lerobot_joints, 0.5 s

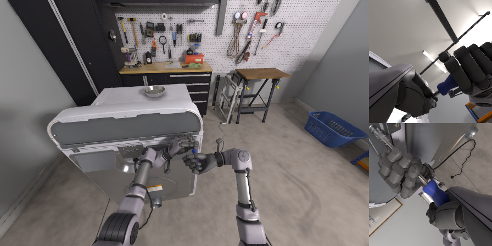R joints 35 0 88 93 -99 115, 546 -3 938, -22 80 56, 3 58 -82, 0, tips 29 76 100, 23 56 71, 5 39 69, -11 32 57, -27 36 55. L joints 49 -4 41 124 -79 -98, 647 -53 901, 19 -98 -3, 0 3 -100, 0, tips 14 -45 123, 21 -51 126, 5 -46 124, -11 -51 121, -29 -54 109. Torso joints 262. Base. Head 0 40. Camera 245 -1 1385, 77 0 -64, 0 -100 0
{"right_j1.pos": 35.1, "right_j2.pos": 0.0, "right_j3.pos": 88.2, "right_j4.pos": 92.9, "right_j5.pos": -98.9, "right_j6.pos": 114.6, "right_grip.pos": 0, "right_thumb_x.pos": 29.1, "right_thumb_y.pos": 75.7, "right_thumb_z.pos": 99.5, "right_index_x.pos": 22.8, "right_index_y.pos": 56.0, "right_index_z.pos": 70.6, "right_middle_x.pos": 5.0, "right_middle_y.pos": 39.5, "right_middle_z.pos": 69.4, "right_ring_x.pos": -10.8, "right_ring_y.pos": 32.3, "right_ring_z.pos": 56.8, "right_little_x.pos": -26.8, "right_little_y.pos": 36.0, "right_little_z.pos": 54.5, "left_j1.pos": 49.2, "left_j2.pos": -3.9, "left_j3.pos": 40.8, "left_j4.pos": 123.5, "left_j5.pos": -78.9, "left_j6.pos": -98.0, "left_grip.pos": 0, "left_thumb_x.pos": 14.3, "left_thumb_y.pos": -44.6, "left_thumb_z.pos": 123.2, "left_index_x.pos": 20.7, "left_index_y.pos": -50.9, "left_index_z.pos": 125.8, "left_middle_x.pos": 5.0, "left_middle_y.pos": -46.3, "left_middle_z.pos": 123.5, "left_ring_x.pos": -11.1, "left_ring_y.pos": -51.1, "left_ring_z.pos": 121.4, "left_little_x.pos": -29.5, "left_little_y.pos": -53.7, "left_little_z.pos": 108.6, "t1.pos": 262.2, "forward.pos": 0.0, "left.pos": 0.0, "turn_left.pos": 0.0, "pan.pos": 0.0, "tilt.pos": 40.0}

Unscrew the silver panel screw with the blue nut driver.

{"right_j1.pos": 38.6, "right_j2.pos": -4.8, "right_j3.pos": 92.7, "right_j4.pos": 72.5, "right_j5.pos": -111.2, "right_j6.pos": 116.7, "right_grip.pos": 0, "right_thumb_x.pos": 29.0, "right_thumb_y.pos": 85.0, "right_thumb_z.pos": 89.3, "right_index_x.pos": 22.8, "right_index_y.pos": 58.3, "right_index_z.pos": 69.6, "right_middle_x.pos": 5.0, "right_middle_y.pos": 43.1, "right_middle_z.pos": 66.6, "right_ring_x.pos": -11.8, "right_ring_y.pos": 39.7, "right_ring_z.pos": 63.0, "right_little_x.pos": -26.6, "right_little_y.pos": 36.1, "right_little_z.pos": 54.5, "left_j1.pos": 49.2, "left_j2.pos": -3.1, "left_j3.pos": 41.3, "left_j4.pos": 123.8, "left_j5.pos": -79.0, "left_j6.pos": -97.4, "left_grip.pos": 0, "left_thumb_x.pos": 22.3, "left_thumb_y.pos": -84.6, "left_thumb_z.pos": 97.2, "left_index_x.pos": 18.7, "left_index_y.pos": -24.1, "left_index_z.pos": 111.5, "left_middle_x.pos": 5.0, "left_middle_y.pos": -38.0, "left_middle_z.pos": 117.9, "left_ring_x.pos": -11.1, "left_ring_y.pos": -45.9, "left_ring_z.pos": 119.3, "left_little_x.pos": -30.4, "left_little_y.pos": -53.6, "left_little_z.pos": 108.6, "t1.pos": 262.5, "forward.pos": 0.0, "left.pos": 0.1, "turn_left.pos": 0.0, "pan.pos": 0.1, "tilt.pos": 40.0}
